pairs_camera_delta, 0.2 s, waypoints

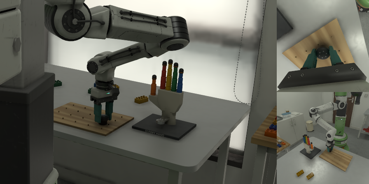R -137 101 1738, -6 95 29, -74 16 -66, 42. Base. Camera 651, 6 -95 -29

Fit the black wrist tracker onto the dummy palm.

position x=+1 y=-4 z=-1 grip=-10 | base forward=+0 left=+0 turn_left=+0.0
